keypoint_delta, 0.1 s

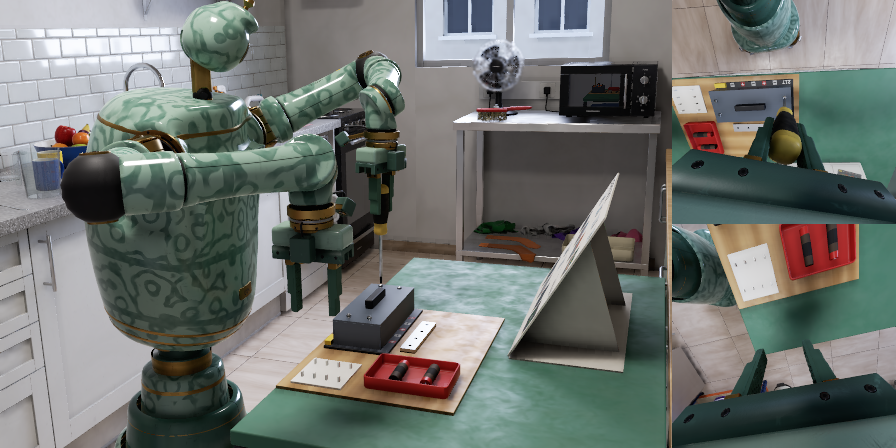R -43 390 1094, 0 100 1, 92 0 -39, 50. L 79 340 1518, -2 100 -2, 61 3 79, 29. Base. Camera 568, -1 24 97, 100 3 0

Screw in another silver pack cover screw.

R500500500 L501500501472498480526500518 B500500500
